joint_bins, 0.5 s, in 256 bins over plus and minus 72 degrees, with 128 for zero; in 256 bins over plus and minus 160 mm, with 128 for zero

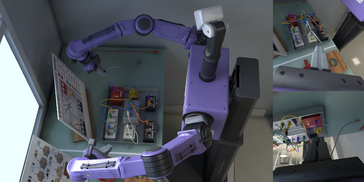R joints 106 8 54 47 12 -138 -102, 543 -130 197, -53 -4 -85, 8 -100 0, 9. L joints 148 43 1 93 38 -105 84, 427 292 237, -35 -74 -57, -91 42 0, 0. Torso joints 702. Base. Camera 164 906 1624, 11 -55 -83, -99 -15 -3

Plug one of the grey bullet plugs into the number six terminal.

116 127 129 135 105 154 115 1 128 128 128 128 128 128 128 1 128 128 128 128
